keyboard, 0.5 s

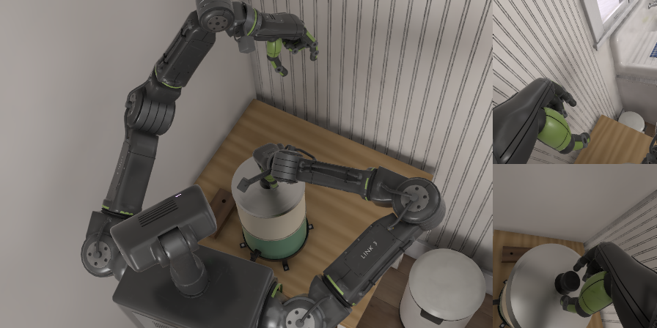R -91 1396 777, 0 100 -1, -43 1 91, 30, tips 15 16 124, 15 78 125, 7 44 74, -10 40 66, -22 39 59. L -1 1023 830, 23 96 -14, -91 17 -38, 33, tips 15 -14 124, 15 -80 126, 6 -43 74, -10 -40 66, -21 -39 60. Base. Camera 1771, -9 86 50, 99 10 0

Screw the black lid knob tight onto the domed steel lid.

R> r1 q40 L> x1
